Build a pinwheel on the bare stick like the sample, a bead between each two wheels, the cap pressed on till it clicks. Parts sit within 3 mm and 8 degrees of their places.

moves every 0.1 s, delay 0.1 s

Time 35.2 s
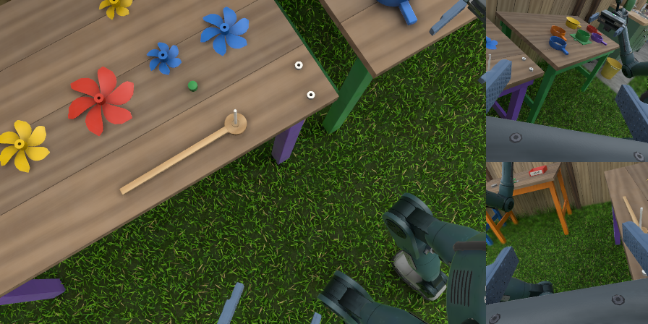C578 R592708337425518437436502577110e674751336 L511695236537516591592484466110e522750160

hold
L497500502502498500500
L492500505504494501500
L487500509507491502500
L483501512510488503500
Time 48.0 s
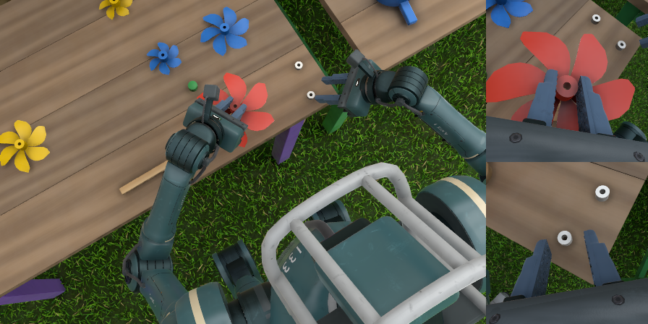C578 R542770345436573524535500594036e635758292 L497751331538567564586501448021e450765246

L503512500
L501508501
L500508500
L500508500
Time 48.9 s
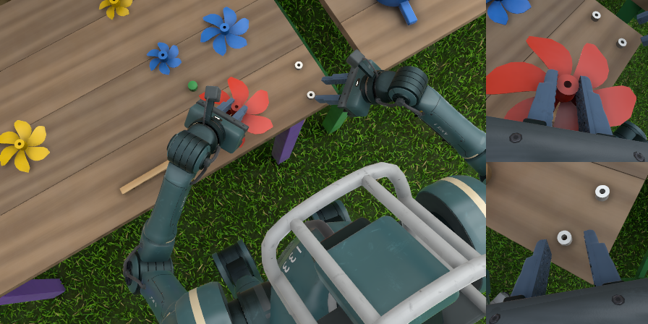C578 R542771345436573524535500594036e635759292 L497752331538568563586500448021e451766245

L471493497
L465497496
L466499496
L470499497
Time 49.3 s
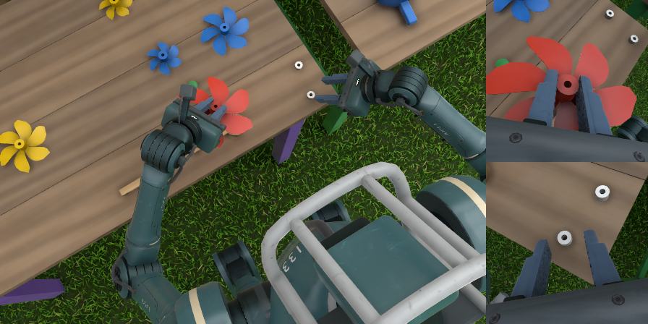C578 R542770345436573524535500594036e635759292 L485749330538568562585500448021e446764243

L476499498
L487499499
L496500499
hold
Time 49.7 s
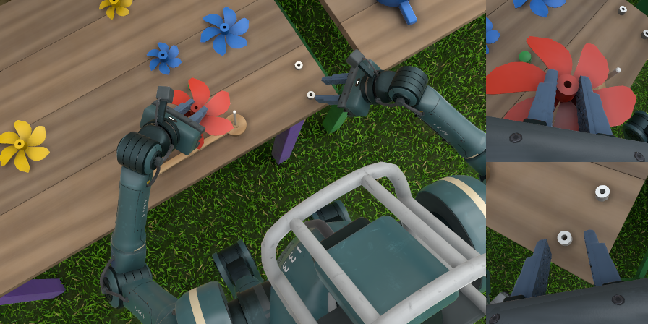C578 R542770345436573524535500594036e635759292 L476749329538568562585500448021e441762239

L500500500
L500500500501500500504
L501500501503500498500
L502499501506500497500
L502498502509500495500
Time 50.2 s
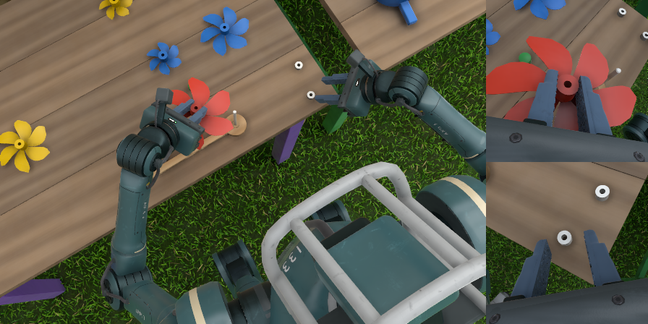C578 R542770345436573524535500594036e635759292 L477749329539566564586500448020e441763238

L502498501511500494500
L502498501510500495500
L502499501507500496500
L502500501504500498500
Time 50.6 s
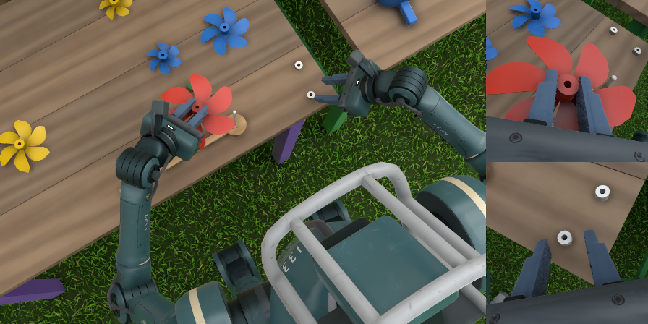C578 R542770345436573524535500594036e635759292 L477748330544553573585501448020e444767231

hold
L500500500
Le503502501
hold
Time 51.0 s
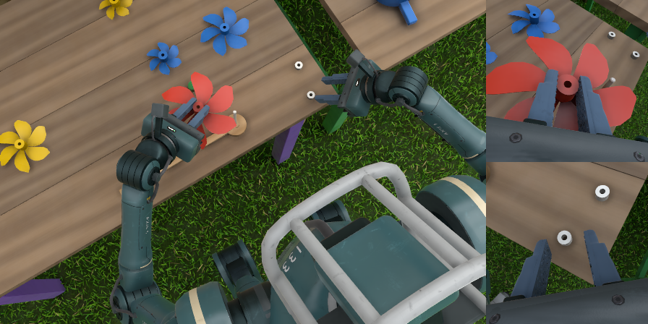C578 R542770345436573524535500594036e635759292 L478748330544551574585501448020e445768230

hold
L510500500
L522501499
L531501499
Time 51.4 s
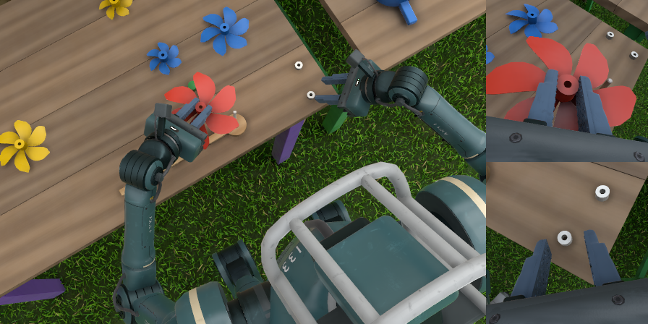C578 R542770345436573524535500594036e635759292 L481748330544551574585501448020e447768230

L534502499
L529504500
L521505500
L512505501
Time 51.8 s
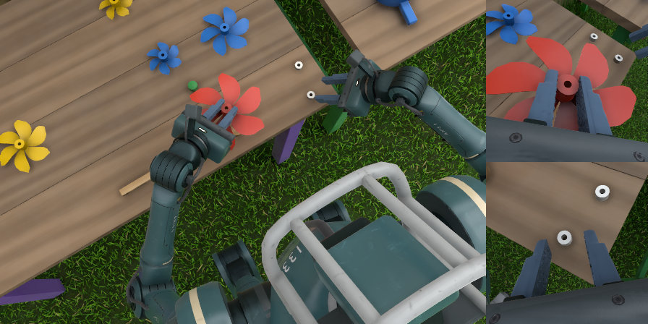C578 R542770345436573524535500594036e635759292 L492749329544551574585501448020e452771233

L507505501
L505506501
L504506501
L502506501
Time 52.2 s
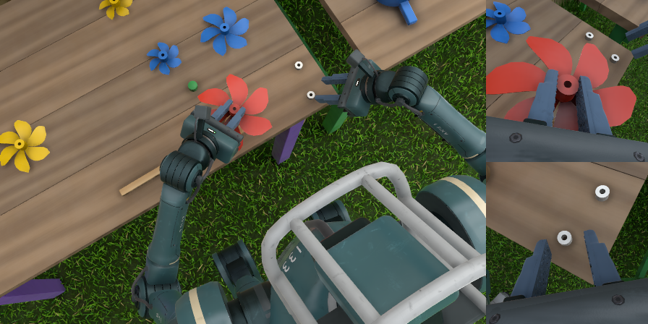C578 R542770345436573524535500594036e635759292 L497752330544551574585501448020e455772233

L500505501
hold
hold
hold
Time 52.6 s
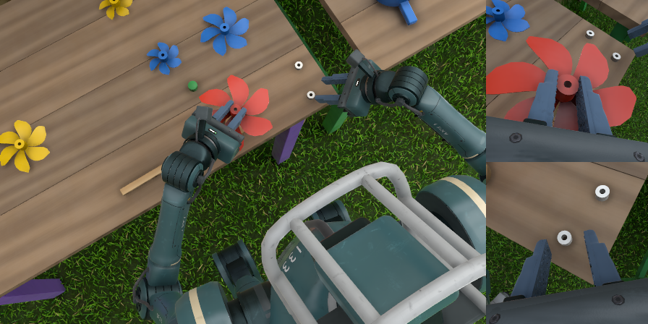C578 R542770345436573524535500594036e635759292 L497753330545551574585501448020e455772232

L500513500
L499526500e507506483
L499535500
L500538500
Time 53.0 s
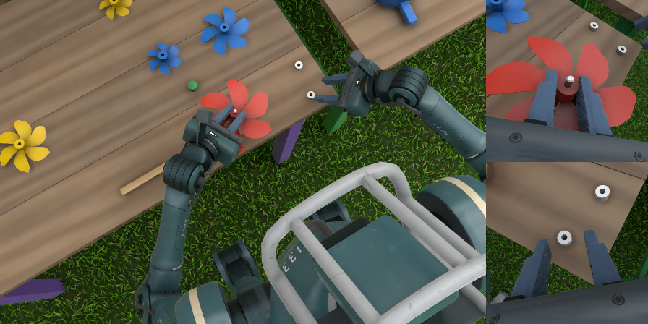C578 R542770345436573524535500594036e635759292 L497760330545551574585501448020e456774228

L499535499
L499526499500499500500
L500516500
L500508500
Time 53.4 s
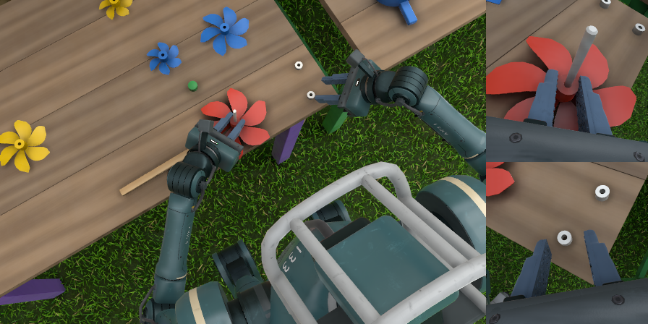C578 R542770345436573524535500594036e635759292 L497773330544550574586501448020e458775221

L500506500
hold
hold
R493507501 L500504500
R486513501 L500502500498500500519
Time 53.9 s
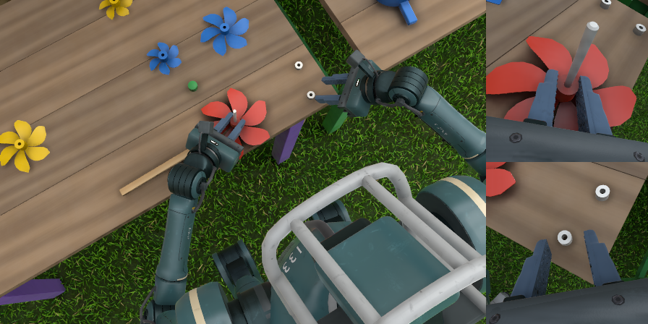C578 R542771345436573524535500594036e635759292 L497773331544549575586501448020e459775220

R485516502 L500501500
R489515502
R494511501
R498506500500500500464
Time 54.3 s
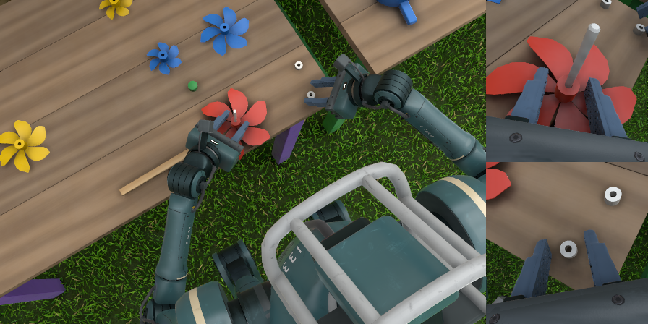C578 R537777346436573524535500594036e630762292 L497773331544550574586501448039e459775220

hold
R500501500
hold
hold
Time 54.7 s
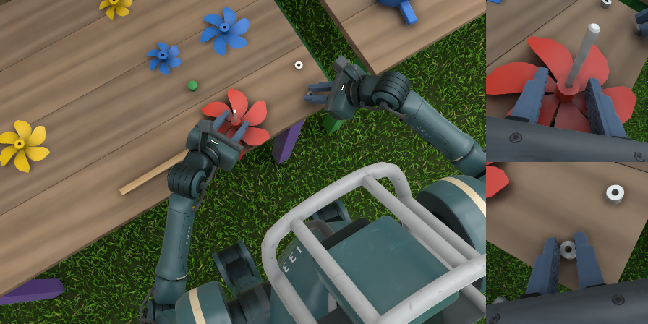C578 R536778346436573524535500594017e630762291 L497773331544550574586501448039e459775220

R499488499 L496492492
R497473499 L490483484499500501500
R495458498500498500500 L480475479499498501500
R492450497500495500500 L470474478499494500500
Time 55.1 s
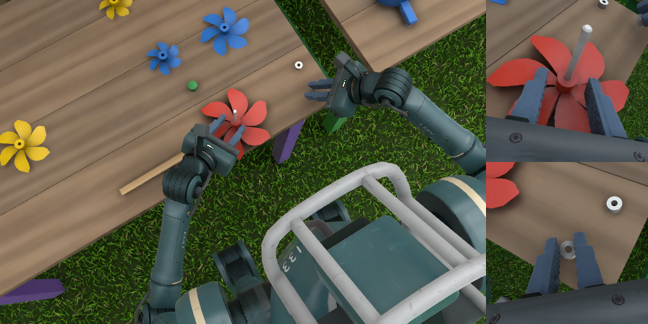C578 R536771345436573524535500594017e629761294 L494769326544551574586501449039e456775219

R484450492500494500500 L459481483498490500500
R474456487500494500500 L450491489497486500500
R463469482500493500500 L446497493497485500500e492495485
R455482478500493500500 L445499495497484500500
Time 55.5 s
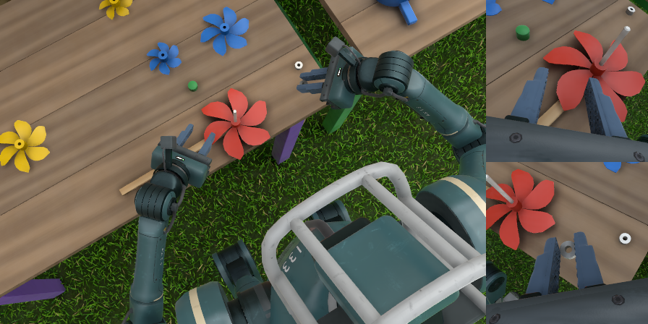C578 R529752342434573519528500596017e621757308 L478762320533553578592499461039e449771212

R451493475500494501500e452505514 L444500496497484500500
R452498476500495501500e454506508 L444500496497484500500
R460500480500495500500e463503504 L444500495497484501500
R471501485500496500500e474501502 L444500495497484501500
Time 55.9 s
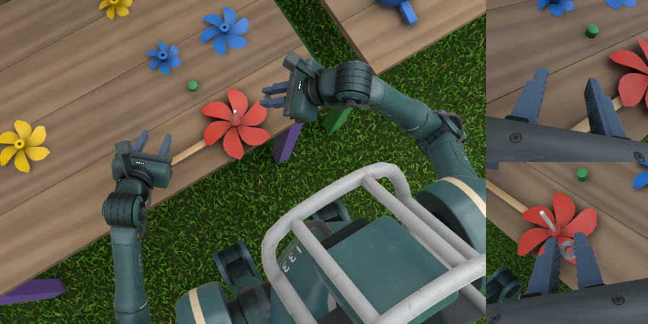C578 R507748331433573512518500598017e602758315 L451762318513557581599497487039e446769207

R485502492 L445500495497484500500
L444500495497484500500
L444499495497484500500
L444499495497483500500
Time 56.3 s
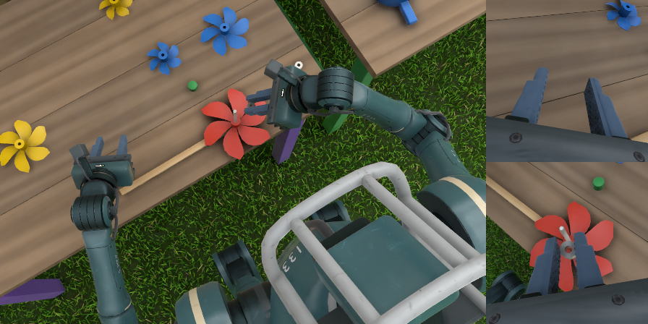C578 R501748328432573511515500599017e594758316 L426762315494561579599497510039e442766206

L445500495497484501500
L444500494497484501500e492495511
L445501495497484500500
L446503496497484500500
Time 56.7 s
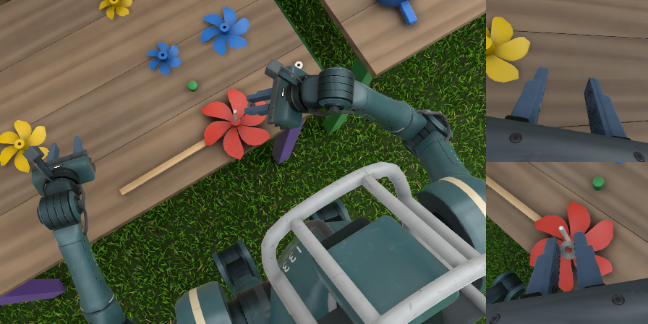C578 R501748328432573511515500599017e595758316 L402762313476564573594498534039e438764210

L446506496497484500500
L449509497497485500500
L463514500498490500500
L477516502499494501500
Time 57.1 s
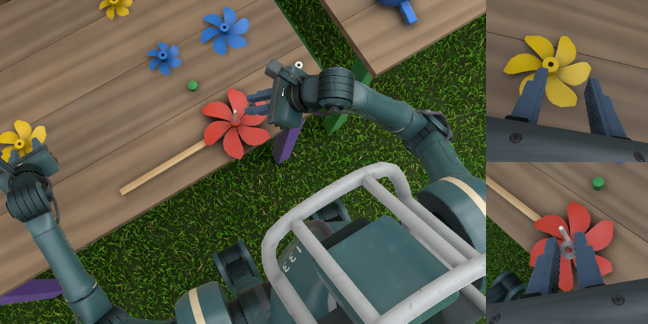C578 R502748328432573511515500599017e595758316 L380766312461568563585499553039e434761216

L490512502
L497504501
hold
hold
R491501500
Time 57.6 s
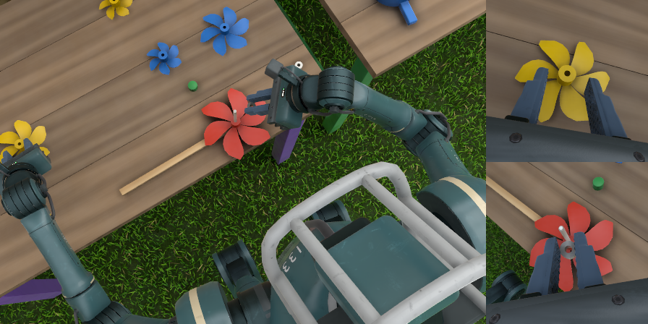C578 R502748328432573511515500599017e595758316 L376770313459568561583500556039e433760217

R483502499
R481503499
R484505499
R491505500
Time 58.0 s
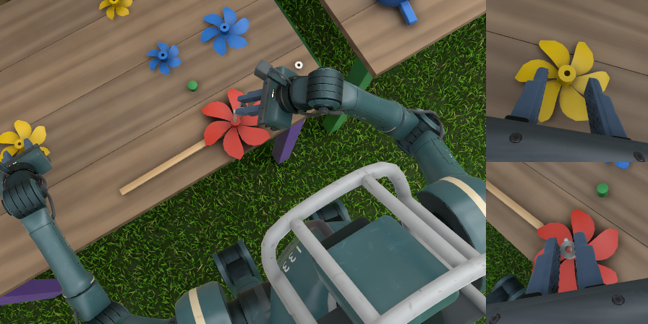C578 R496749328432573511515500599017e590758316 L376770313459568561583500556039e433760217

R496504499
R498504500
R498504500
R499504500
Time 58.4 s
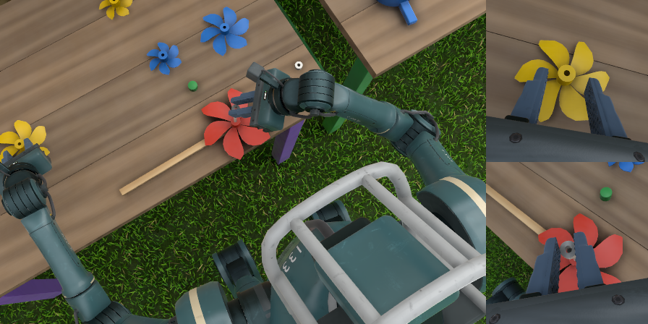C578 R493751328432573511515500599017e588759315 L376770313459568561583500556039e433760217

R499504499
R500505499
R500505500
R500504500
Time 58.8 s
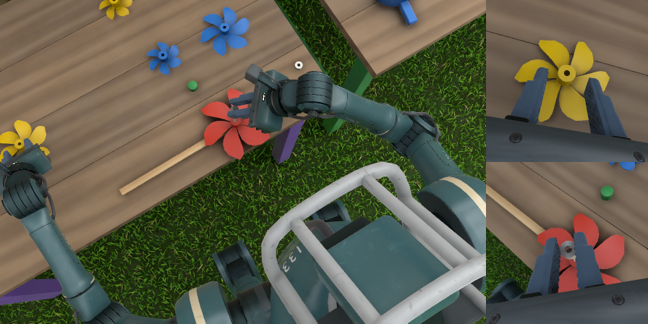C578 R493752328432573511516500599017e589759315 L376770313459568561583500556039e433760217

hold
R500500500
hold
R500503500
R500517500
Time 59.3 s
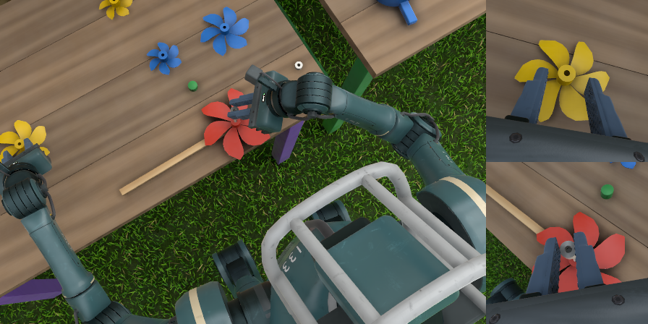C578 R493754328432573511515500599017e589759314 L376770313459568561583500556039e433760217

R500531500
R500536500
R500532500
R501521500
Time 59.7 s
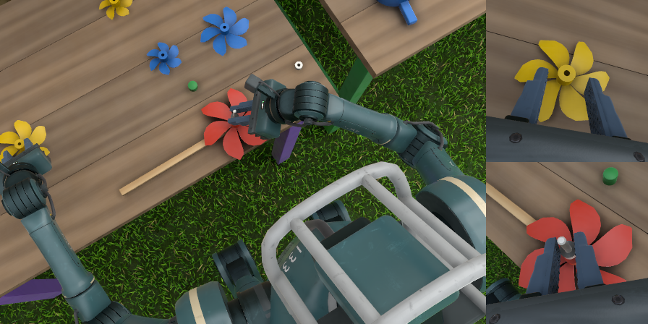C578 R493766328432573511515500599017e593763310 L376770313459568561583500556039e433760217

R501510500
R500504500e499503496
hold
hold
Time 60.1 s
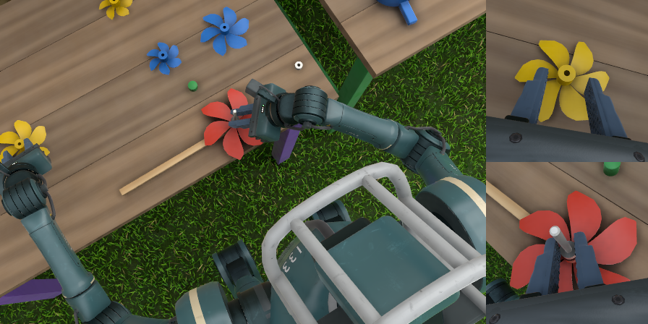C578 R493770328432573511515500599017e595765308 L377769313459568561583500556039e433760217

R500501500500500500523 L496507507
L492513513
L492515513
L494514509
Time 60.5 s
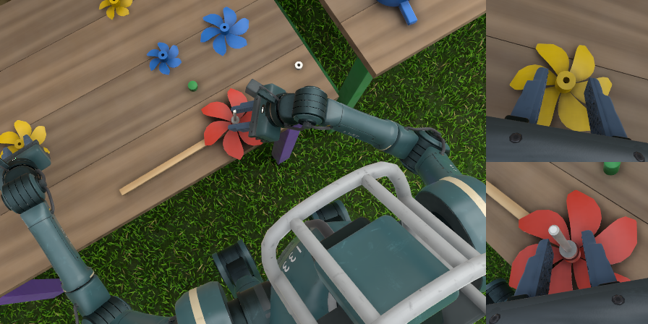C578 R493770328432573511515500599032e595765307 L375772316459568561583500556039e433760220

L496510505
L498505502500500500474
L500503500
hold
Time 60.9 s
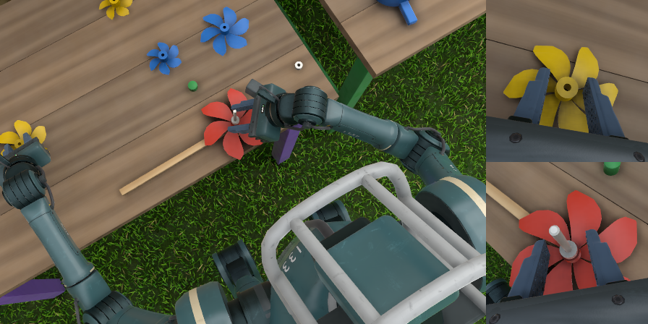C578 R493770328432573511515500599040e595765307 L373776319459568561583500556032e434760222

hold
hold
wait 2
R509491498500500500496 L504488500500500500504e501501503
R519482498 L509474501500501500500
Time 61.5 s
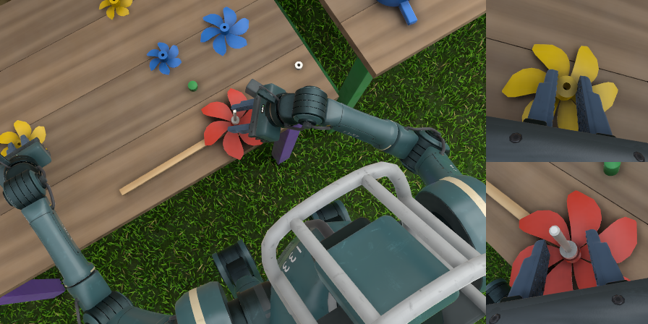C578 R493770328432573511515500599040e595765307 L373777318459568561583500556020e434760222

R529477503500504500500 L516462503500505500500
R535478509500508500500 L524458503500510500500
R538486518500513500500 L535462504500513500500
R537495527500516500500 L545470505500514499500
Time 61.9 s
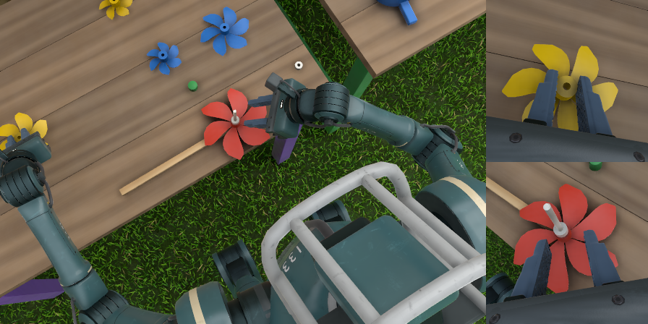C578 R504761329433572515521500598036e603763309 L380763319463568564587500550020e431758223

R534502532500518500500 L551481505500514499500e503503499
R533505533500519501500 L554488505500513500500e507506500
R533506534500519501500 L557491505500513500500e507506501
R533507535501519500500 L556492505500513499500e506505502
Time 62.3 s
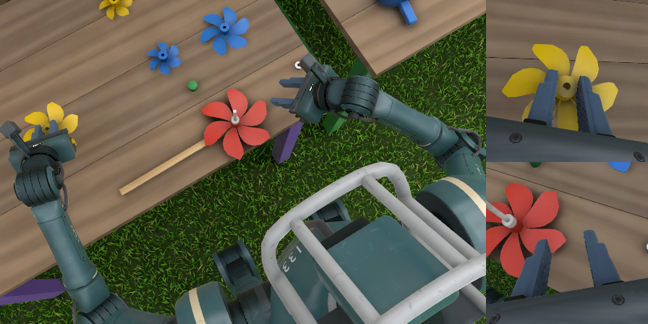C578 R519761342438572532546500589036e614762306 L401753321476568570595500532020e432759222

R531511534501519500500 L556493505500514499500e506505505
R527514532501517501500 L556493505500514499500e506505508
R518518525501512500500 L557493505500514500500e506504510
R508519516500507500500 L556494505500513500500e507503512
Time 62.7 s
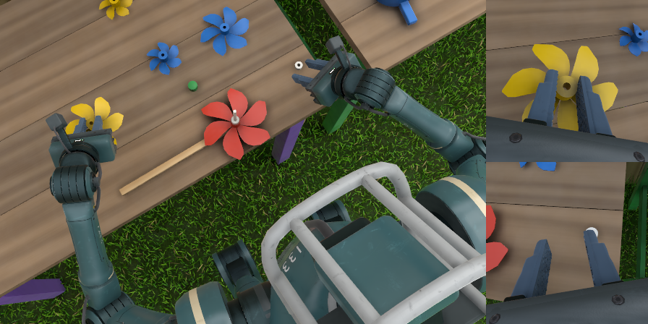C578 R532765356448571548568500574036e621762301 L425749322491568573599500513020e434761224

R503512508 L556495505500513500500e508503514
L556496505500513499500e509504516
R500500500 L556497505500514499500e510504518
L555498505500513499500e512504519
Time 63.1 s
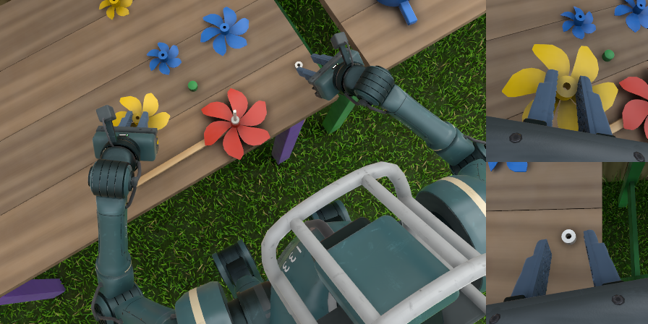C578 R535770360451571551572501569036e621763299 L449747324505567574600500493020e438763229

L555500505500513500500e514504519
L552501504500512500500
L544501503500511499500
L533501502500508499500
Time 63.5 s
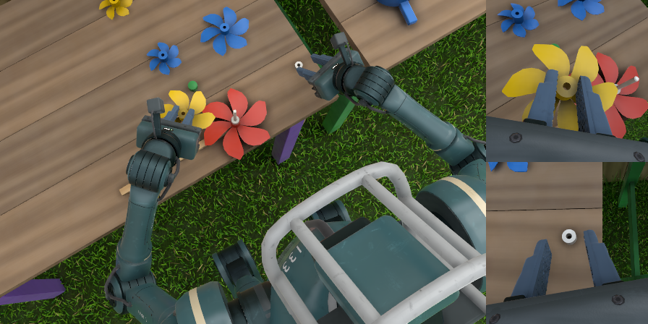C578 R534770360451571551572500569036e621763299 L472747326518568571597501475020e443764237

L517501501500504500500
hold
hold
hold
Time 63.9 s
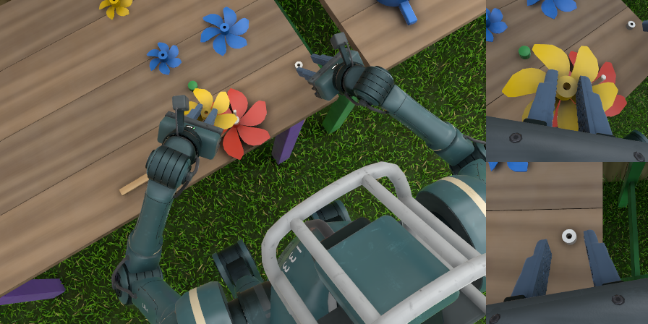C578 R534770360451571551572500569036e621763299 L481747327524568570595500467020e446765240

L514502504
L529503507
L533504508
L528505507e518504512
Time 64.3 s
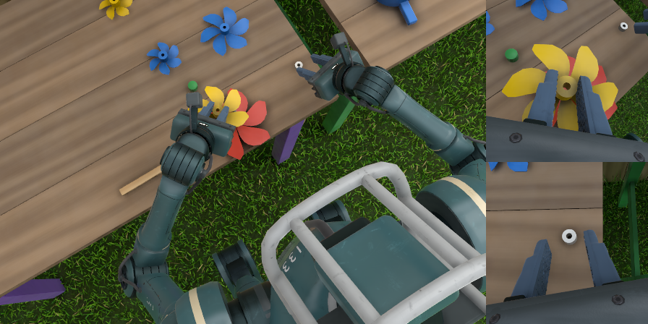C578 R534770360451571551572500569036e621763299 L489748328524567570595500468020e448765243

L517505504
L507505502
L502505501
L502506501
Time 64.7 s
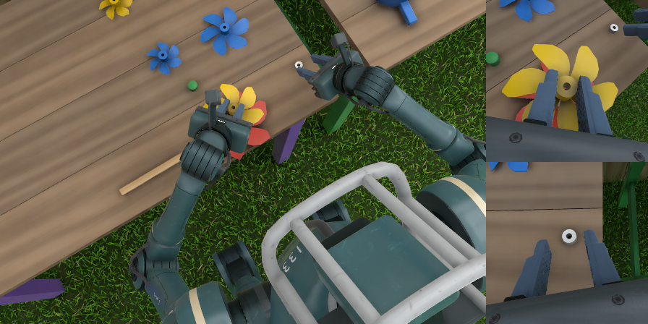C578 R534770360451571551572500569036e621763299 L495750330524567570595500468020e453767246

L502506501499500500500
L501508500
hold
L500509500
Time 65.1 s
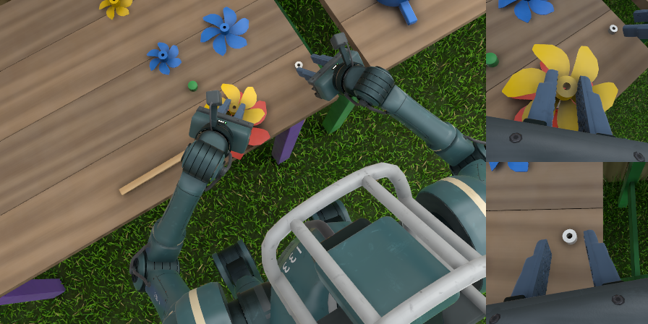C578 R534770360451571551572500569036e621763299 L496750330524567571595501468020e454767245

hold
hold
L498499500
L493490499
L481488496
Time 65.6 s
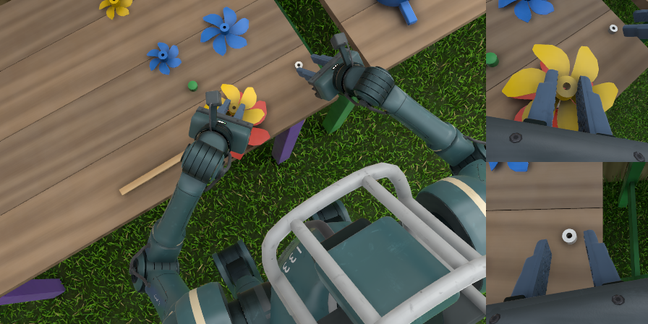C578 R534770360451571551572500569036e621763299 L496750330524567570595500467020e453767246

L471493492
L470497492e486499484
L475498493
L486500496500500500500
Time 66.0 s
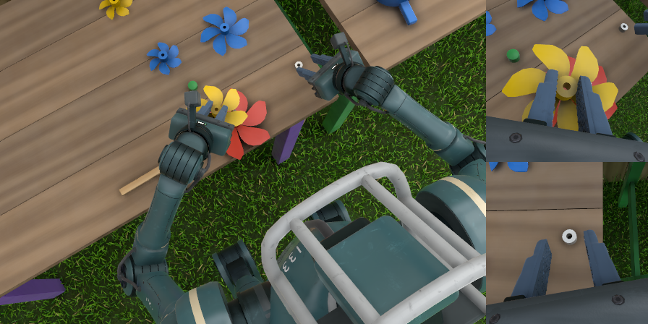C578 R534770360451571551572500569036e621763299 L485746328524568569595500467020e448765243

L495500499
hold
hold
L514501503
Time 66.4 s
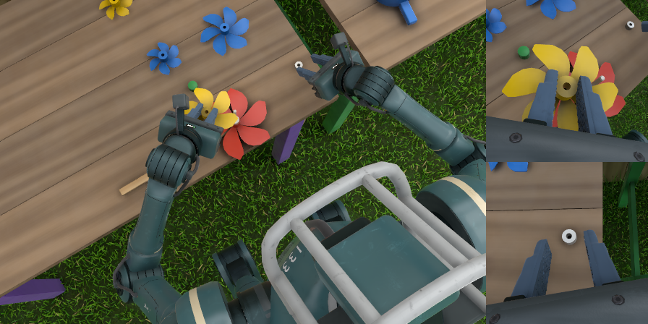C578 R534770360451571551572500569036e621763299 L482746327524568569595500467020e446765241

L528503506
L532504508
L527505507
L517506504
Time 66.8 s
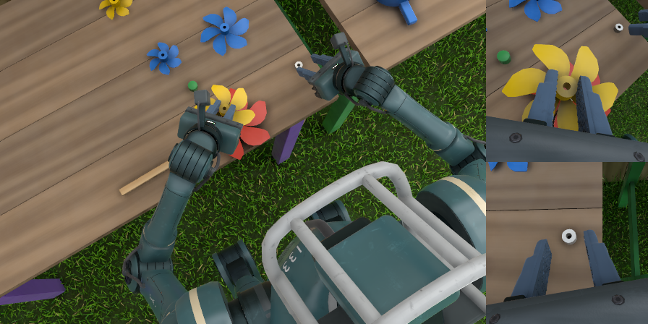C578 R534770360451571551572500569036e621763299 L492748329524568570595500468020e450765245

L508506502
L502506501
L502505501
L501505501
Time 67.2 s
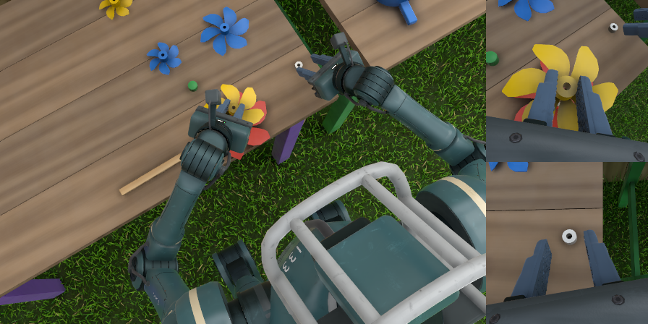C578 R534770360451571551572500569036e621763299 L496750330524568570595500467020e453766246

L500506500
hold
hold
hold
